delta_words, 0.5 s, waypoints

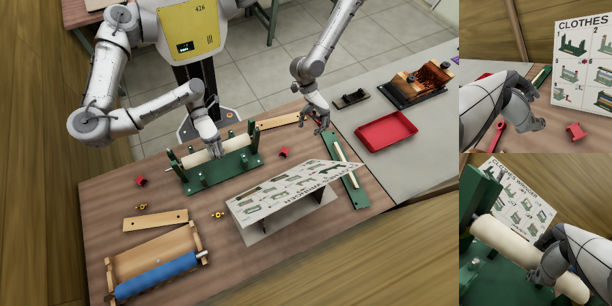R -83 742 373, 14 91 -38, 37 -40 -84, 39, tips 14 20 134, 24 74 135, 7 75 135, -11 76 131. L 283 734 467, -18 92 -34, -88 0 47, 46, tips 13 -20 134, 26 -81 135, 7 -82 135, -11 -44 71. Base. Camera 1687, -4 90 44, 100 5 0

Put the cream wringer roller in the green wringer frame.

R right 1 down 5 away 1 tipaway 0 open 2t500499500i500501500m500501500r500501500 L right 0 tipaway 0t500500500i500501500m500500500r500500500
